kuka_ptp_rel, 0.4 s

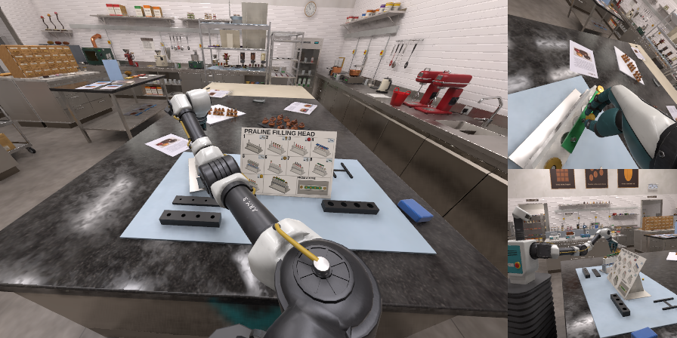R joints 76 28 43 4 -82 6, 641 -548 211, 1 0 -100, 87 -50 0, 6, tips 14 37 125, 24 55 125, 6 60 125, -10 43 56, -22 42 51. Torso joints 346. Base. Head -58 34. Camera 58 -81 563, 41 -70 -58, -85 -53 3

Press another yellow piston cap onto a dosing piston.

PTP_REL {A1 -1.22, A2 0.00, A3 1.46, A4 0.35, A5 -0.35, A6 0.43}
GRIP(0.0)
SET_thumb({thumb_x 1.2, thumb_y 0.4, thumb_z -0.6})
